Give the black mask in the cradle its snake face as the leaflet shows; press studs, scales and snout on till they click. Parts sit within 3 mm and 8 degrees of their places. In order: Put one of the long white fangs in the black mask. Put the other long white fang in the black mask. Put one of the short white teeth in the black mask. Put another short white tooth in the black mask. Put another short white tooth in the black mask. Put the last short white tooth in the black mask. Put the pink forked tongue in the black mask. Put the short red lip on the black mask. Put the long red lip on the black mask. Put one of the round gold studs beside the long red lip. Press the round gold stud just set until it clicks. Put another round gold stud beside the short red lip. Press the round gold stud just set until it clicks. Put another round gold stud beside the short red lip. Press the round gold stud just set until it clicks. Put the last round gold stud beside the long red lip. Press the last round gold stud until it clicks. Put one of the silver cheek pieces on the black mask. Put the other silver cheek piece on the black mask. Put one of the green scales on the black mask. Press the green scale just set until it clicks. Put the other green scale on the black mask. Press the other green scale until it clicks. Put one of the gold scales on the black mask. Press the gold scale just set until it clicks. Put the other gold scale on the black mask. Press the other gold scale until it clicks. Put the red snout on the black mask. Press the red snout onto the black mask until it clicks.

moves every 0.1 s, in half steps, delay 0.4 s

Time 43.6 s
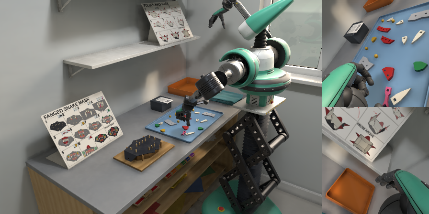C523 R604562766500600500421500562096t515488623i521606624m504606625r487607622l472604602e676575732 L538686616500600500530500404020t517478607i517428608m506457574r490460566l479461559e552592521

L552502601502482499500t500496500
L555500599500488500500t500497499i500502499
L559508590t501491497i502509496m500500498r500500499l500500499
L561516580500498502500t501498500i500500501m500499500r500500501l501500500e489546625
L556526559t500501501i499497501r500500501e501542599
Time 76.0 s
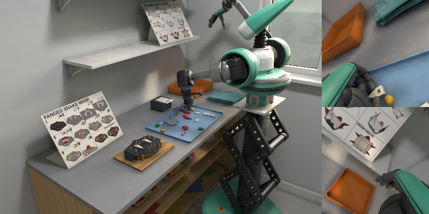C523 R604562766500600500421500562096t515488623i521606624m504606625r487607622l472604602e677575732 L553705711500600500473500404005t518468606i518440608m507455563r490457556l478458551e534614616

L500490500t500504500i499494499m500501504r500501504l500501503
L500480500i499495499m500501506
L500470500m500500506r500503504l501502506e490474498
L500466498m500500506r500501505l500501503
L500474498m500500505r500501505l500500503
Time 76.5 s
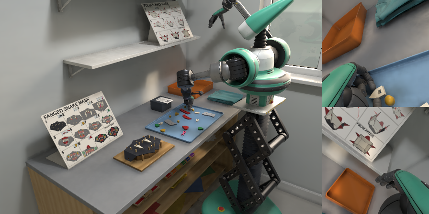C523 R604562766500600500421500562096t515488623i521606624m504606625r487607622l472604602e677575732 L553705711500600500473500404009t517471607i518438608m507455563r490457556l478458551e534614616

L500490498m500501504r500500504l500500502
hold
Lm500500501r500500502
L500500500500502500500r500500501l500500501
L502500500500508500500
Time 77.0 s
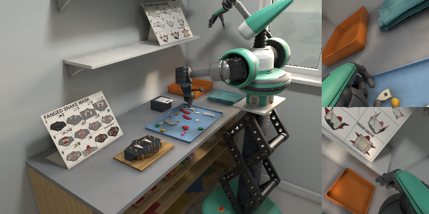C523 R604562766500600500421500562096t515488623i521606624m504606625r487607622l472604602e677575732 L553698711500600500473500404014t518474607i517433608m507456572r490460563l478460556e532609615

L502500500500516500500
L501500502500520500500
L501500502500518500500l501501501
L501500502500510500500
hold
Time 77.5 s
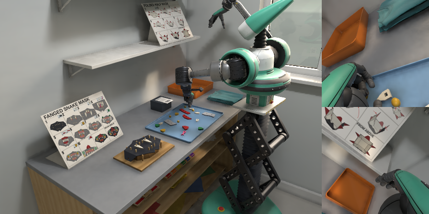C523 R604562766500600500421500562096t515488623i521606624m504606625r487607622l472604602e677575732 L553698711500600500471500404014t518474607i517433608m507456574r490460566l478460558e532609615

hold
hold
L499512498
L499524496
L501528496
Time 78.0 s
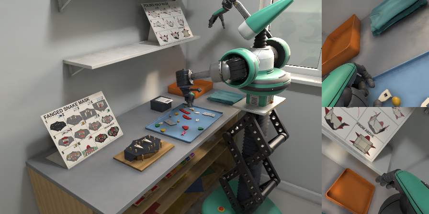C523 R604562766500600500421500562096t515488623i521606624m504606625r487607622l472604602e677575732 L553698711500600500460500408014t518474607i517433608m507456574r490460566l479461559e533613615

L500526498
L500522500
L500516500
L500508500
hold
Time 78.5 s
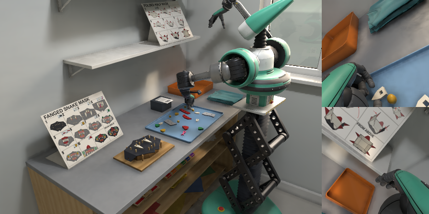C523 R604562766500600500421500562096t515488623i521606624m504606625r487607622l472604602e677575732 L553703711500600500460500408014t518474607i517433608m507456574r490460566l479461559e535615615

hold
Lt500495500i500504501
L500500500
Li500505500
Lt500498500i501505500
Li501505500
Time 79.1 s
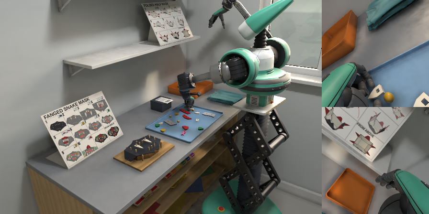C523 R604562766500600500421500562096t515488623i521606624m504606625r487607622l472604602e677575732 L553706711500600500460500408014t517474606i517433607m507456574r490460566l479461559e536618616

L500498500t500498500i501505500
L500492500t500500499i500501499
L500484500t501495497i501504497m500500498r500500498l500499498e494484501
L500470500t501494496i501505496m500500497r500500497l501500497e488474499
L500462500t500497499i500502499m500500497l501500497
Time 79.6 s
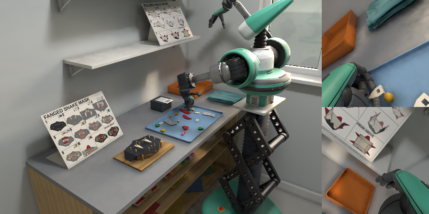C523 R604562766500600500421500562096t515488623i521606624m504606625r487607622l472604602e677575732 L553706711500600500460500408006t517469607i518440608m507456574r490460566l479461559e536618616

L500474498t500496499i500505499m500500497r500500497l501500498
Lm500500497r500500497l500500498
Li501506498m500500497l500500498
Lm500500497r500500497l500500498
L499498498
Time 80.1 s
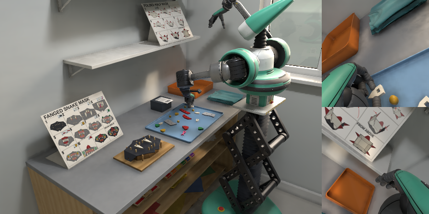C523 R604562766500600500421500562096t515488623i521606624m504606625r487607622l472604602e677575732 L553699711500600500460500408004t518467606i518440607m507456571r490460563l479461557e534613615

L492490484500490500500m500500497r500499497l500499498
L482482465500480500500
L471474448500470500500t500495497i501506497m500500497l500499498
L467472439498466500500t500494497i501507497m500499498r499499498
L468468437498464500500t501493497i502508496l500499499
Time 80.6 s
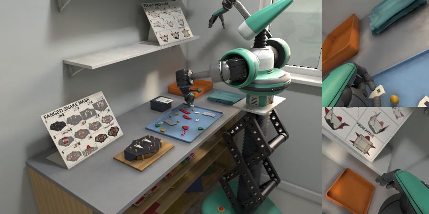C523 R604562766500600500421500562096t515488623i521606624m504606625r487607622l472604602e677575732 L553699710500600500461500408004t518468606i518440608m507456566r491460559l479461554e533613615

L468468437498462500500t501492496i502509495r499499499
L468468437500462500500t501491495i502510494r500498499
L468468437500462500500t501490495i502511494
L465468438500462500500
L465470438498462500500e496490431
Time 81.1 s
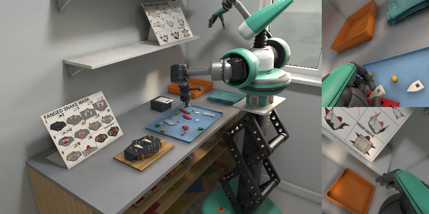C523 R604562766500600500421500562096t515488623i521606624m504606625r487607622l472604602e677575732 L545691696500600500489500401005t518467606i518440608m507455563r490459556l478459551e525602602

L465474438498462500500e499488436
L465476438498464500500
L466480436500464500500
L466482436500462502500
L466488436498462501500
